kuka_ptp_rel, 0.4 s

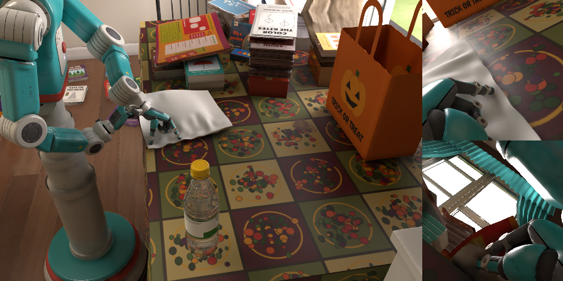R joints -11 21 -40 82 25 58 -13, 262 -46 802, 87 42 -26, 26 6 96, 0, tips 9 29 83, 11 35 83, 4 29 44, -6 27 40, -14 27 36. L joints 52 -16 -90 62 3 -61 115, 328 -192 798, 8 -48 -87, -99 -15 -1, 43, tips 9 7 81, 14 -68 82, 4 -23 48, -6 -23 42, -13 -23 39. Torso joints 348. Camera 326 -1000 1432, 12 77 -63, 99 -16 -1

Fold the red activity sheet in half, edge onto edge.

R: PTP_REL {A1 0.22, A2 -1.44, A3 -0.49, A4 -0.65, A5 -0.47, A6 -0.17, A7 -0.81}
L: PTP_REL {A1 -0.97, A2 -2.80, A3 -1.11, A4 -4.27, A5 -2.64, A6 0.30, A7 6.40}
L: GRIP(44.3)
L: SET_thumb({thumb_x -0.4, thumb_y 2.8, thumb_z -0.7})
